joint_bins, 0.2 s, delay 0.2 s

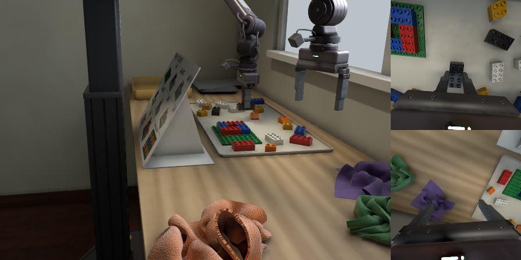R joints 83 71 -108 101 -66 -7 96, 414 -372 195, 0 0 -100, -39 92 0, 110. L joints 73 31 -121 91 -50 -16 -32, 398 150 68, 0 0 -100, 1 100 0, 30. Torso joints 869. Base. Camera -33 -1217 394, 16 94 -29, 99 -17 1

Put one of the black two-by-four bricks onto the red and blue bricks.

128 128 128 128 128 128 128 255 121 108 134 125 119 121 145 0 128 128 128 128
